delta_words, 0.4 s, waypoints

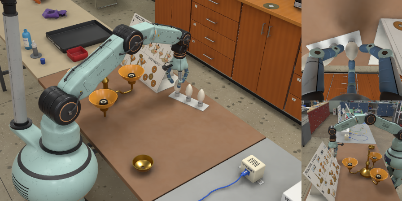R 138 1064 1639, -1 100 0, -11 0 99, 42, tips 0 -29 146, 25 15 146, -25 14 146. Base. Camera 1150, 0 58 81, 100 0 0

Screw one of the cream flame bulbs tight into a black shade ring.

R down 23 tipaway 0 open 5t500498501i501501501m498502501
